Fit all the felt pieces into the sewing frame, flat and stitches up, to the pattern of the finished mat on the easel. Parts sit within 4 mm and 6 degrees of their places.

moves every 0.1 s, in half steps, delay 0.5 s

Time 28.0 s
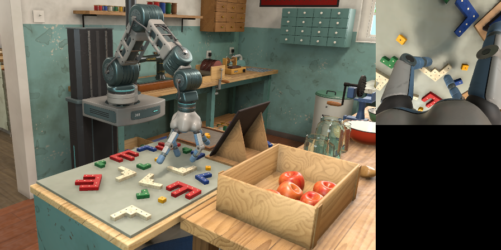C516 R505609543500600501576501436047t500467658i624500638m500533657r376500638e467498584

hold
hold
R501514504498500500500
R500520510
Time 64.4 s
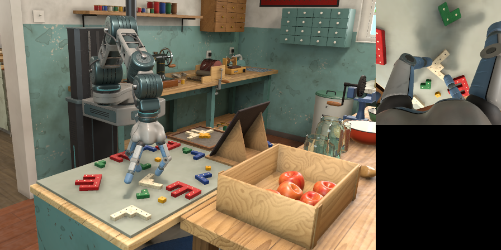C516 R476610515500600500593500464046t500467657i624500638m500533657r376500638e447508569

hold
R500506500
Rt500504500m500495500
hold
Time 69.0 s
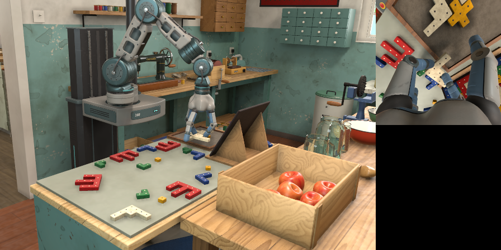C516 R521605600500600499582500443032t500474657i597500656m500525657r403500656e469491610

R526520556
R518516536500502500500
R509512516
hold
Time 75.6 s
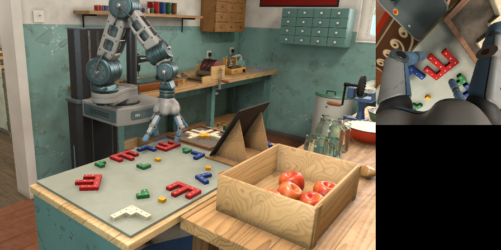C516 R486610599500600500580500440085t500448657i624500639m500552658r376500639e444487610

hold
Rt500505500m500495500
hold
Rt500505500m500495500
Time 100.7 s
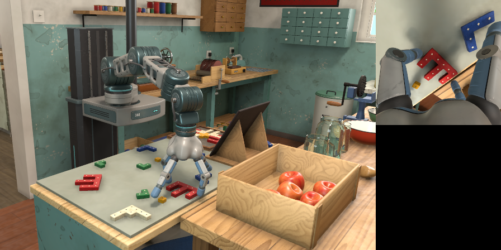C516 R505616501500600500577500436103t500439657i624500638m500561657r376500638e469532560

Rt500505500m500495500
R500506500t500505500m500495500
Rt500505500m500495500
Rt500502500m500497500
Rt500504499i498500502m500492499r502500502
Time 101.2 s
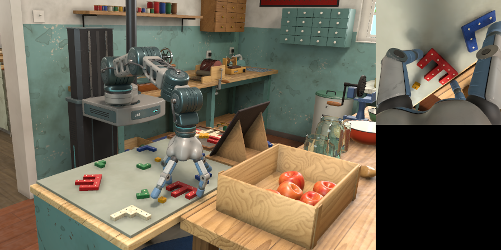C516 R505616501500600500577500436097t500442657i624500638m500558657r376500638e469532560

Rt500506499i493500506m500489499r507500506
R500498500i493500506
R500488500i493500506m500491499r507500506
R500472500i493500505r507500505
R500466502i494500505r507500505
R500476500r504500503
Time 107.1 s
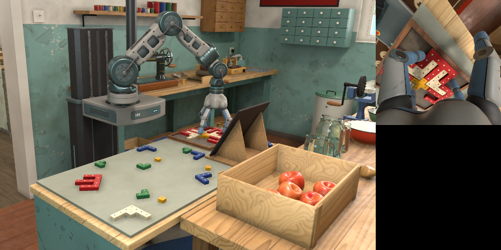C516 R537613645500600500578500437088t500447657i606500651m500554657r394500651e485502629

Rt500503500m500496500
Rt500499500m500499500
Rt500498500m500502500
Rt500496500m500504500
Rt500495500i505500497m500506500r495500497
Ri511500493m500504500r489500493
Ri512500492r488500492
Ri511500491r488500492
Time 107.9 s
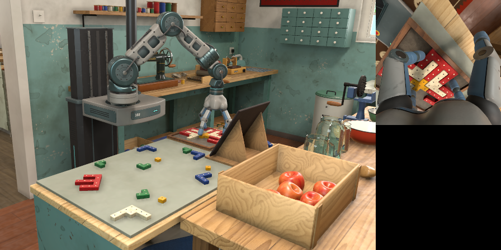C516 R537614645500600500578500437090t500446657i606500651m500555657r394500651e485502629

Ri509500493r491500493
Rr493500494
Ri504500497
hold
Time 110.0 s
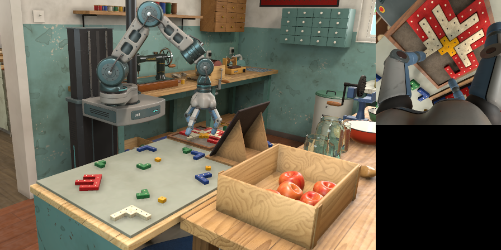C516 R521607614500600500588500452084t500448657i624500638m500551658r376500638e468494615

hold
hold
hold
R500518502502500500500
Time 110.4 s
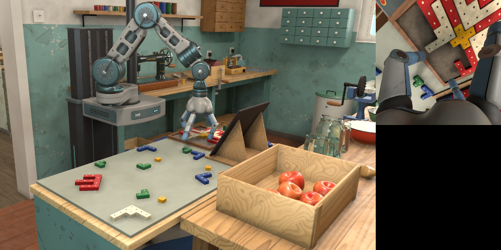C516 R518609608500600500589500454084t500448657i624500638m500552658r376500638e466495612

R500528502
R502530502
R500524500
R500514500
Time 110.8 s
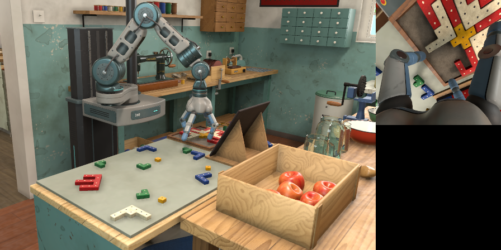C516 R518609608500600499589500454084t500448657i624500638m500552658r376500638e465495612

R500508500
R503506505
R505506507
hold
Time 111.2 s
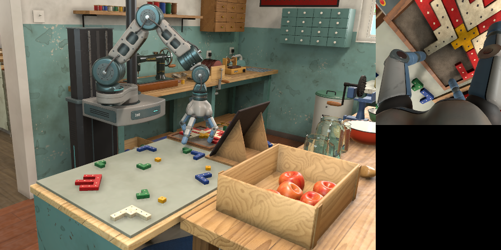C516 R518613608500600500589500454084t500448657i624500638m500552658r376500638e468497612

hold
R498502498
R495498493
R495488493
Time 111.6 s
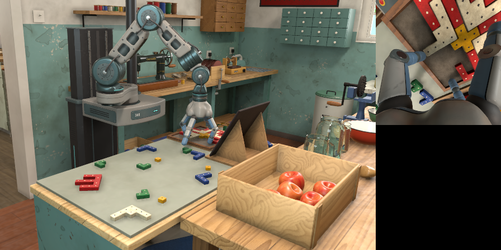C516 R518614609500600500589500454084t500448657i624500638m500552658r376500638e468497612

R498480498
R500486500
R500498500
hold
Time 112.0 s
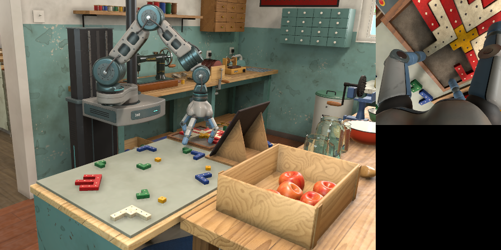C516 R518613609500600500589500454084t500448657i624500638m500552658r376500638e469497612

hold
hold
R483498481500496500500
R465492461500492500500
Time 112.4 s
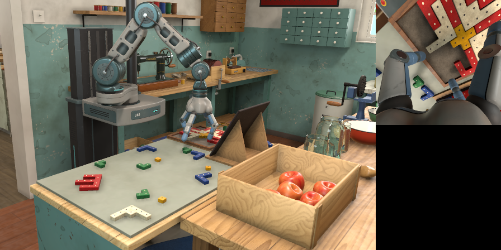C516 R518609608500600500589500454084t500448657i624500638m500552658r376500638e466495612

R444488439500490500500
R437488425500488500500
R430492418500486502500
R428496417500486502500
R428498417500486502500
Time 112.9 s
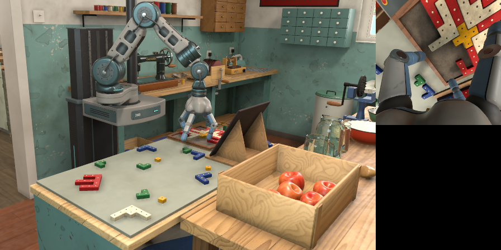C516 R516608606500600500590500456084t500448657i624500638m500552658r376500638e465495612

R430500418500488500500
R430502418500488500500
R428504417500486500500
R428504417498486502500e462506477
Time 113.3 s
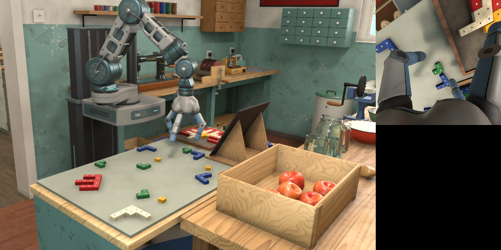C516 R502605590500600500594500465084t500448657i624500638m500552658r376500638e454491607

R430506418498486502500e462510477
R430506418498488502500
R428506417500488500500
R428506417500486500500
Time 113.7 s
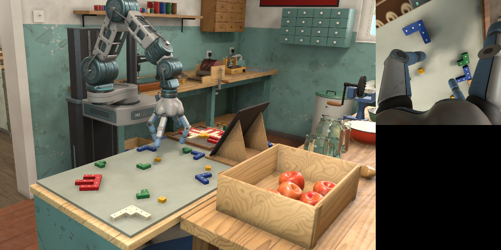C516 R487604573500600501597500474084t500448657i624500638m500552658r376500638e444490602

R428508419500486500500
R430508418498486502500
R430510418498486502500
R430512418498488500500
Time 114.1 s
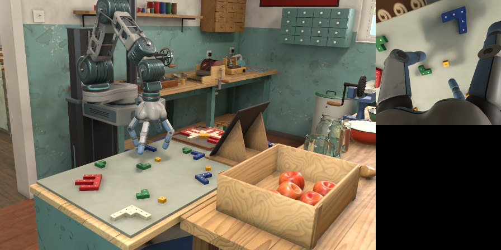C516 R472604556500600500599500484084t500448657i624500638m500552658r376500638e436492596

R428512417498488500500
R430516418498486500500e469536458
R431518420498486502500
R436522429500488502500
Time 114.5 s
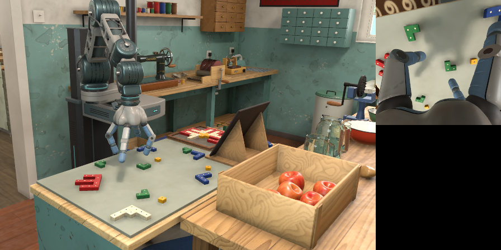C516 R457604539500600501600500495084t500448657i624500638m500552658r376500638e430495589

R447522437500490500500
R464522455498494500500
R475516471498496500500
R490510486
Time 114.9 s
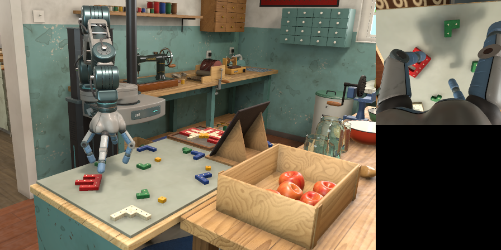C516 R442606522500600501600500505084t500448657i624500638m500552658r376500638e424501580

R497508495498500502500
hold
hold
hold
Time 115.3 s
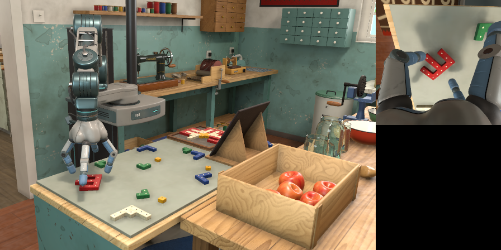C516 R432609510500600501599500511084t500448657i624500638m500552658r376500638e419508571

hold
R500520498
R500534498
R500538498
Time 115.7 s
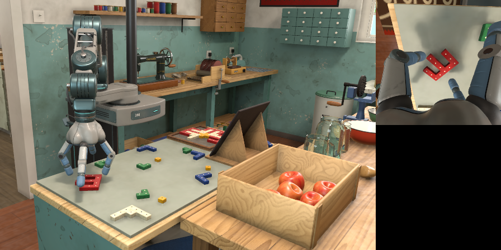C516 R431610509499600500599501512084t500448657i624500638m500552658r376500638e419509570

R500530500
R500520502
hold
hold
Rt500505500m500495500
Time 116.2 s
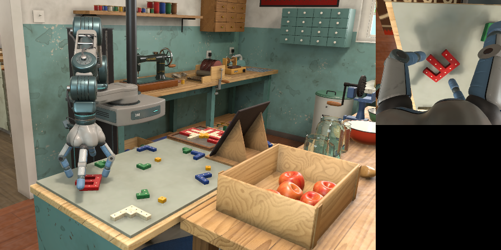C516 R431613509499600500599501512084t500448657i624500638m500552658r376500638e419510569

hold
Rt500505500m500495500
Rt500505500m500495500
Rt500505500m500495500
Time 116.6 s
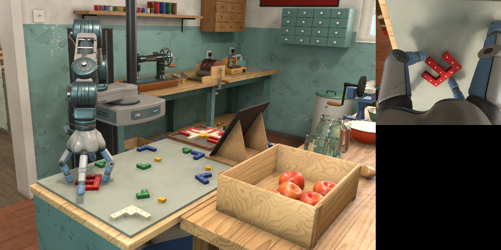C516 R431616509499600500599501512084t500448657i624500638m500552658r376500638e420512568

Rt500505500m500495500
Rt500502499i499500501m500496499r501500501
Rt500505499i495500504m500491498r505500504
Rt500506498i493500506m500489497r507500506
R500498500
R500486500t500507499i493500505r507500505
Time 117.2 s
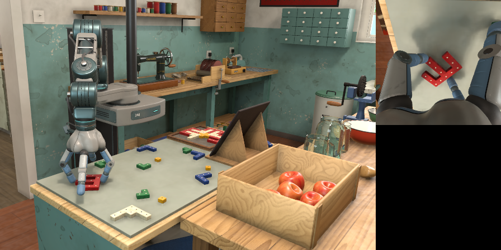C516 R431616509499600500599501512071t500456658i624500638m500546658r376500638e420512568

R500472500t500505499i493500505m500492498r507500505
R500466500i493500505r507500505
R500476500i493500505r507500505
Ri494500504r506500504
Ri494500504r506500504
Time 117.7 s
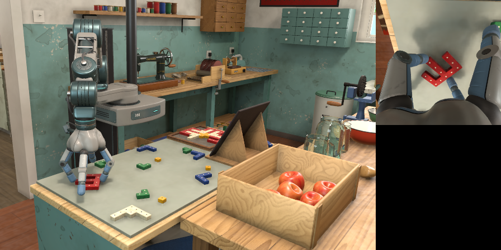C516 R431615509499600500599501512069t500456657i618500643m500544657r382500643e420511568

hold
hold
R512500514500510498500
R525496531500520498500
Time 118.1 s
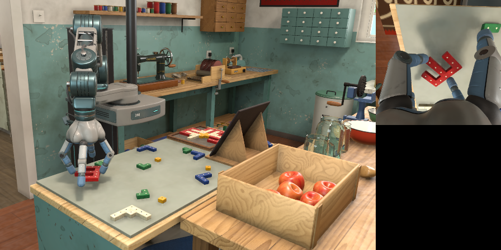C516 R431608509499600500599501512069t500456657i610500649m500545657r390500649e419508571

R538492548500530500500
R544490557500536500500e511472539
R547492562500538500500
R545496563502538498500
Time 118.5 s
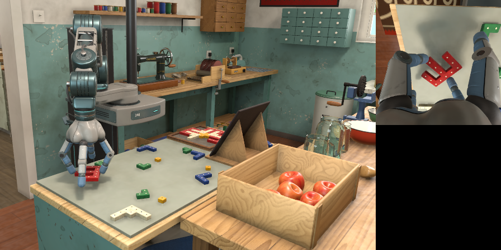C516 R431608509499600500599501511069t500456657i605500652m500545657r395500652e419508571

R549498562502538498500
R549500562502540500500
R547500564500540500500
R547502564500538500500
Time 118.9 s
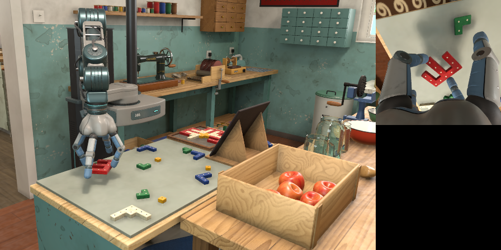C516 R439606519500600499599500489069t500456657i605500652m500545657r395500652e421503577

R549504562502538498500
R547504562502538498500
R547506562502538500500
R547506562502540500500
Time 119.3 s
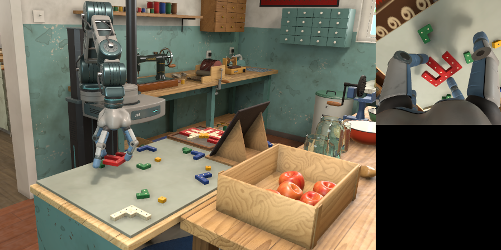C516 R449604532500600500592500461069t500456657i605500652m500545657r395500652e425497584

R549506562500540500500
R547506562500538500500
R547506562500538498500e514494525
R547506562502538498500e512496523
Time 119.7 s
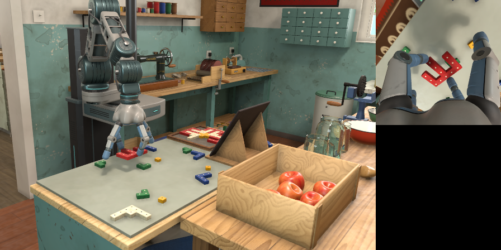C516 R459604545500600500577499437069t500456657i605500652m500545657r395500652e429493591

R547506562502540500500
R549506562502540500500
R549508562500538500500
R547506562500538498500
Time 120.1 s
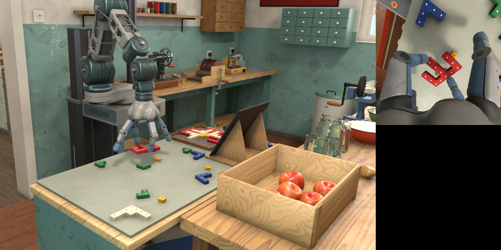C516 R469604558500600499556499417069t500456657i605500652m500545657r395500652e434490597

R547508564500538498500
R547508564502540500500
R547508562502540500500
R547510562500538500500
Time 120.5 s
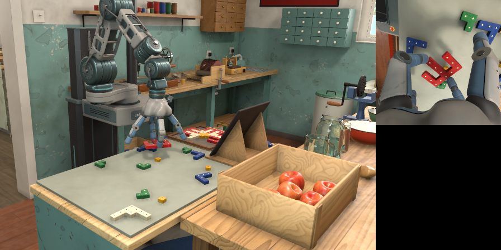C516 R480604571500600500530500405069t500456657i605500652m500545657r395500652e438489601

R547510562500538498500
R549510564500538498500
R547512562500538500500
R547516562500538500500
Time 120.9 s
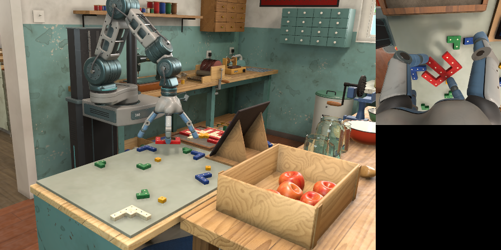C516 R489604584500600500502500400069t500456657i605500652m500545657r395500652e443488605

R547516562502540500500e538512515
R547518562502540498500
R543520555500536498500
R538520550500530498500
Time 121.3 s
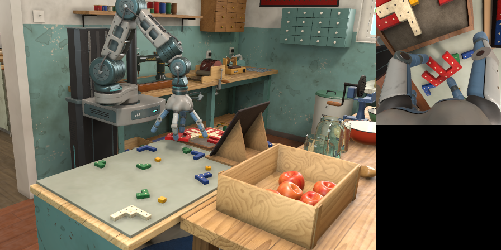C516 R500605597500600499474500403069t500456657i605500652m500545657r395500652e451488609

R528516536500522500500
R518512524500514500500
R508510512
hold
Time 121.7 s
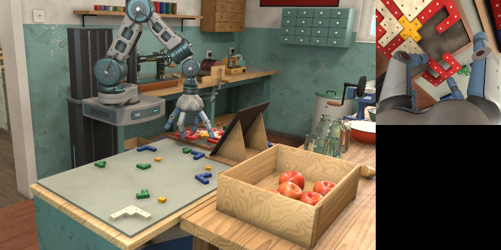C516 R509608610500600500448500414069t500456657i605500652m500545657r395500652e459490612

hold
hold
hold
hold
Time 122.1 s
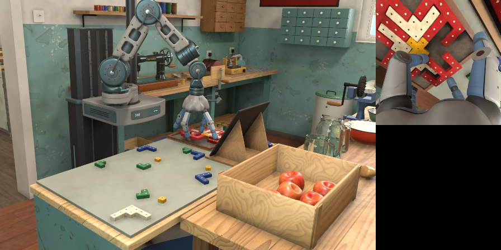C516 R515610617500600500436499423069t500456657i605500652m500545657r395500652e466492616

hold
R500510498
R500514498
R500516498
R500518500
R500516500
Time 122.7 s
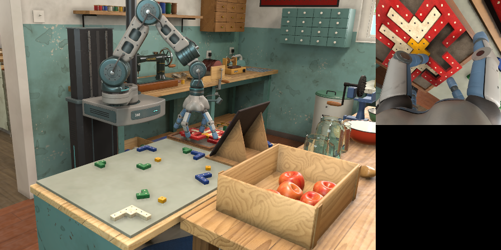C516 R515610617500600500436500423069t500456657i605500652m500545657r395500652e466492616

R500512500
R500508500
R500508500
hold
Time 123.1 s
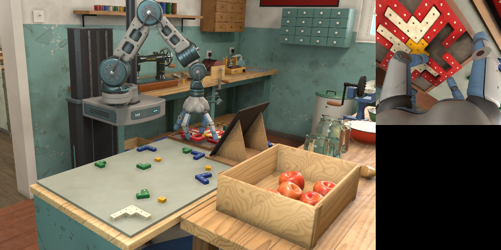C516 R515611617500600500436500423069t500456657i605500652m500545657r395500652e467492616

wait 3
R500508502
hold
Rt500504500m500493499
Rt500501500m500498500
Rt500499500m500501500
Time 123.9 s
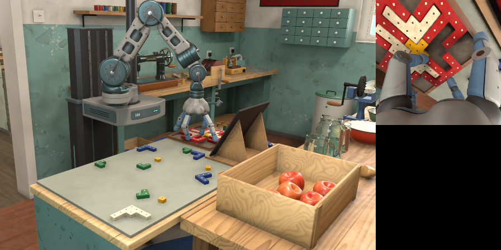C516 R515612617500600500436500423069t500457657i605500652m500545657r395500652e468493616

Rt500496500m500503500
Rt500494500m500504500
Rt500495500
Rt500496500
Rt500497500
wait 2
Rt500498501
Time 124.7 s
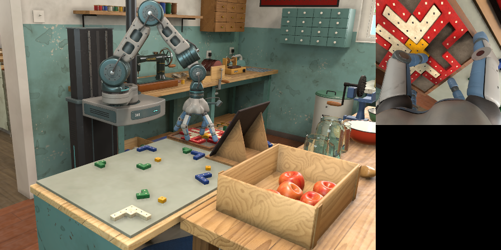C516 R515612617500600500436500423076t500454657i605500652m500549658r395500652e468493616

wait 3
R500496500
R496486497t500504501i519500486m500495500r481500486
R478478486t500505500
R454476473t500505500m500495500
R434480461
R421486455t500505499i500500499m500493499r499500499
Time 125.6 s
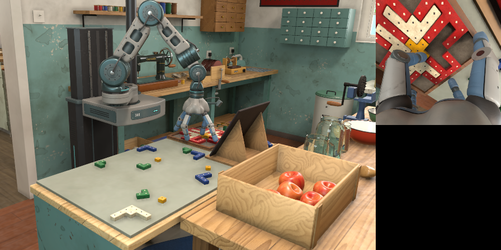C516 R515612617500600500436500423080t500451657i605500652m500550658r395500652e468493616

R416494450t500501500i501500499m500499500r499500499
R414500447t500504499i499500501m500494499r501500500
R414504447t500499500i501500499m500501500r499500499
R412506449500502502500e432496495
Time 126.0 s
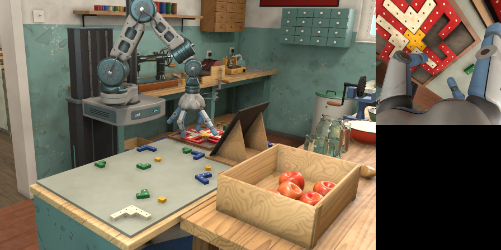C516 R509607613500600500436500423071t500455658i623500639m500546658r377500639e461490615

R412510449t500499500i501500499m500502500
R416516450m500501500
R425522455
R436528464
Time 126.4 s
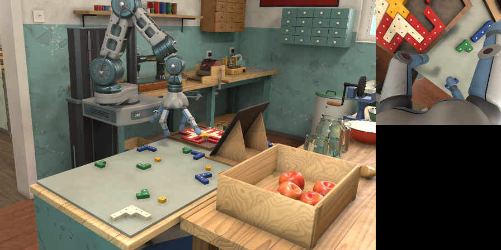C516 R491604603501600500437500423064t500458657i623500639m500541657r377500639e446486612

R454526473
R473522483
R487516492
hold
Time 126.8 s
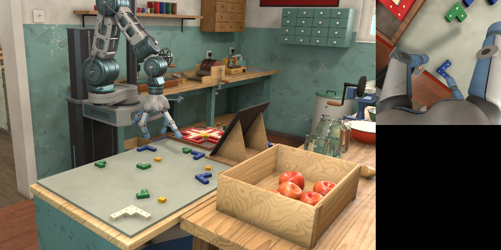C516 R473606592500600500436500423066t500457657i624500638m500543657r376500638e433485611

hold
hold
R500506500
hold
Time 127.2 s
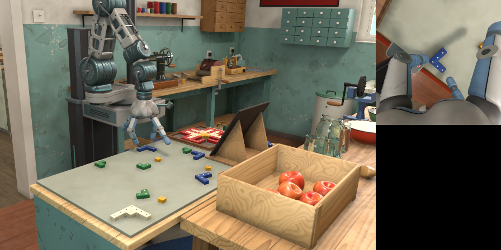C516 R464610588500600500436500423066t500457657i624500638m500543657r376500638e430486609

hold
R500520502
R502534502e516514489
R502538502
R500532502
R502520500
hold
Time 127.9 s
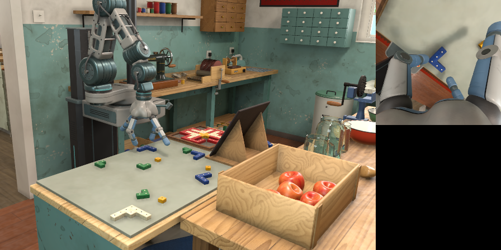C516 R464610587500600500436500423066t500457657i624500638m500543657r376500638e430486609

hold
Rt500504500m500495500
hold
Rt500504500
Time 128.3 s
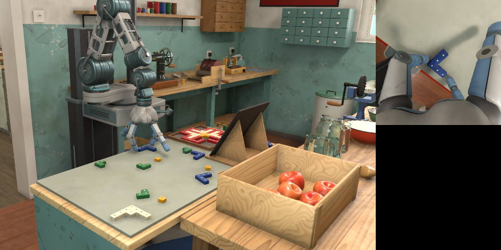C516 R464616588499600500436499423066t500457657i624500638m500543657r376500638e434488607

Rt500504500m500495500
Rt500504500m500496500
Rt500504500m500496500
Rt500499500m500499500
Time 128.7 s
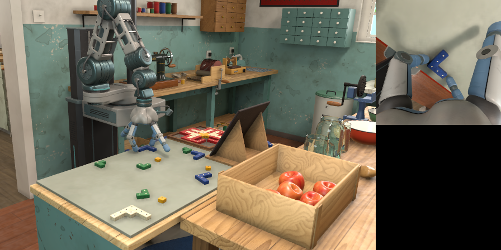C516 R465616588500600500436500423062t500459657i624500638m500541657r376500638e435489606

Rt500502499i499500501m500495498r502500502
Rt500505498i496500504m500490497r507500506
Ri493500506m500491497
Rt500506499i493500506r507500506
R500498500i493500506r507500505
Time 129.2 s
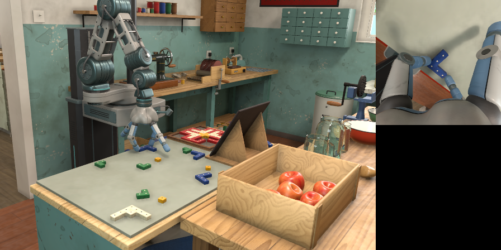C516 R465616588500600500436500423053t500464657i624500638m500536658r376500638e435489606

R500488500i493500505r507500505
R500472500i493500505m500492498r507500505e464492520
R498466500i494500504m500493498r507500505e456494528
R498476500i495500503r507500505
Rr504500502
